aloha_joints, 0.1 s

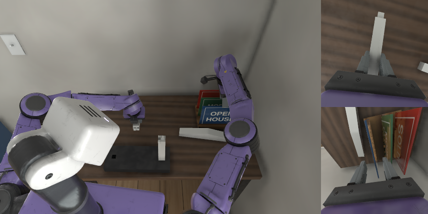R joints 109 31 61 45 69 108 -123, 662 -381 199, 3 -18 -98, 99 14 0, 46. L joints 105 16 66 87 63 79 59, 576 29 93, 33 5 -94, 14 -99 -1, 29. Torso joints 713. Base. Camera -64 -187 939, 66 10 -75, 14 -99 -1
[1.830, 0.271, 1.145, 1.520, 1.100, 1.384, 1.024, 0.31, 1.897, 0.538, 1.073, 0.783, 1.203, 1.890, -2.147, 0.49, 0.713, 0.000, 0.000, 0.000]

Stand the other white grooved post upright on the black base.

[1.879, 0.326, 1.203, 1.479, 1.354, 1.586, 0.745, 0.00, 1.898, 0.539, 1.073, 0.784, 1.203, 1.889, -2.146, 0.49, 0.713, 0.000, 0.000, 0.000]
